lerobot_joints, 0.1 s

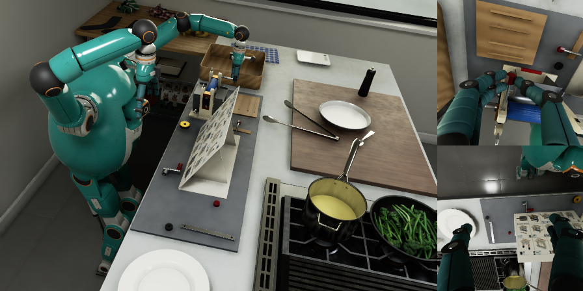R joints 4 143 42 93 -31 108 128, 277 -265 405, 0 0 -100, 0 100 0, 126, tips 0 -75 146, 12 74 147, -12 74 147. L joints 111 80 -100 75 -68 91 -69, 497 435 172, -1 0 -100, 12 -99 0, 10, tips 0 15 145, 12 -13 146, -12 -12 146. Torso joints 485. Base. Camera 623 -1261 1078, -7 78 -62, 98 18 10
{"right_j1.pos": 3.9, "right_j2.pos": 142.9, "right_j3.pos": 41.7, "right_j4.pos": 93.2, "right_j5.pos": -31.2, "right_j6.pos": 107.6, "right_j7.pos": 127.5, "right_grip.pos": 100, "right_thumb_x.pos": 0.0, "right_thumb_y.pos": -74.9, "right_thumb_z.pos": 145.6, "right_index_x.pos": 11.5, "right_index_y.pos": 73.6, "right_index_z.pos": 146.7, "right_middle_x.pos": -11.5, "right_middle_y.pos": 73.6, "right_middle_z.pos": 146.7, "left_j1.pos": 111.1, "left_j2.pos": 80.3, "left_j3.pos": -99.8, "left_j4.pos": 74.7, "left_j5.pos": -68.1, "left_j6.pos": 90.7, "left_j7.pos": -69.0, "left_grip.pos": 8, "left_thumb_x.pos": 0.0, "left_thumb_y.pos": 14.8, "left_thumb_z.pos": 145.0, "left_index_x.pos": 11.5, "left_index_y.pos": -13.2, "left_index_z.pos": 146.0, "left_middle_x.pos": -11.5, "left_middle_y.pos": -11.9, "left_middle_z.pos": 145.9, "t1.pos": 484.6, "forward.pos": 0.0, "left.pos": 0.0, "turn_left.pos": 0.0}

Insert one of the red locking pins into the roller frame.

{"right_j1.pos": 3.9, "right_j2.pos": 142.9, "right_j3.pos": 41.7, "right_j4.pos": 93.2, "right_j5.pos": -31.2, "right_j6.pos": 107.6, "right_j7.pos": 127.5, "right_grip.pos": 100, "right_thumb_x.pos": 0.0, "right_thumb_y.pos": -74.9, "right_thumb_z.pos": 145.6, "right_index_x.pos": 11.5, "right_index_y.pos": 73.6, "right_index_z.pos": 146.8, "right_middle_x.pos": -11.5, "right_middle_y.pos": 73.6, "right_middle_z.pos": 146.8, "left_j1.pos": 111.2, "left_j2.pos": 81.0, "left_j3.pos": -99.7, "left_j4.pos": 75.8, "left_j5.pos": -68.2, "left_j6.pos": 90.7, "left_j7.pos": -68.6, "left_grip.pos": 0, "left_thumb_x.pos": 0.0, "left_thumb_y.pos": -1.8, "left_thumb_z.pos": 137.6, "left_index_x.pos": 11.5, "left_index_y.pos": 0.1, "left_index_z.pos": 140.7, "left_middle_x.pos": -11.5, "left_middle_y.pos": -0.5, "left_middle_z.pos": 141.5, "t1.pos": 484.6, "forward.pos": 0.0, "left.pos": 0.0, "turn_left.pos": 0.0}
